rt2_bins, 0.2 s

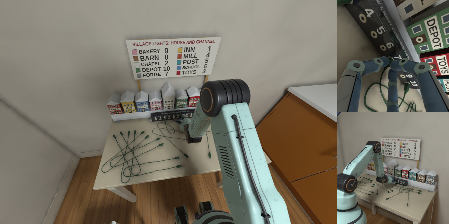R 598 8 858, 91 -2 -42, 20 -87 46, 10, tips 0 -17 145, 4 2 140, -15 9 146. Base. Camera 54 198 1503, 69 -10 -71, -14 -99 0

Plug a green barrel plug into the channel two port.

0 104 153 146 123 129 119 225 128 126 129 135 133 132 127 128 129 128 128 128
